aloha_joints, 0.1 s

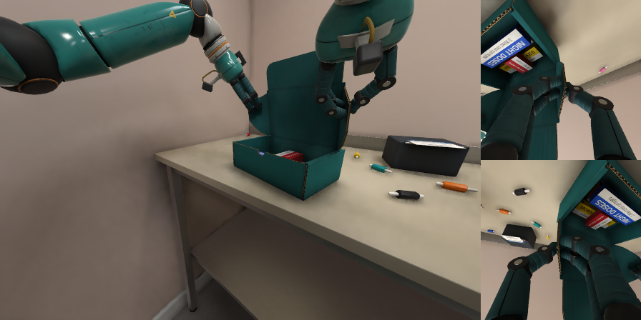R joints 123 42 -87 113 66 -90 7, 522 -23 160, 64 -13 -75, 2 99 -15, 0, tips 0 -10 145, 12 5 145, -12 4 146. L joints 78 56 -31 87 -101 76 66, 648 177 158, 43 -44 -78, 85 50 19, 0, tips 0 9 145, 12 -4 145, -12 -7 147. Torso joints 439. Base. Head 22 19. Camera 191 35 161, 88 35 -32, 37 -93 0
[1.356, 0.985, -0.543, 1.518, -1.758, 1.333, 1.155, 0.00, 0.000, 0.009, 0.145, 0.012, -0.004, 0.145, -0.012, -0.007, 0.147, 2.151, 0.727, -1.524, 1.966, 1.156, -1.570, 0.126, 0.00, 0.000, -0.010, 0.145, 0.012, 0.005, 0.145, -0.012, 0.004, 0.146, 0.439, 0.000, 0.000, 0.000, 0.382, 0.325]

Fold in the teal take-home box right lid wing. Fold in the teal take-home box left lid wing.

[1.304, 1.003, -0.522, 1.616, -1.819, 1.281, 1.370, 0.00, 0.000, -0.013, 0.132, 0.012, 0.008, 0.140, -0.012, 0.012, 0.136, 2.155, 0.647, -1.529, 1.910, 1.151, -1.657, 0.284, 0.00, 0.000, 0.012, 0.132, 0.012, -0.010, 0.137, -0.012, -0.015, 0.136, 0.439, 0.000, 0.000, 0.000, 0.379, 0.325]
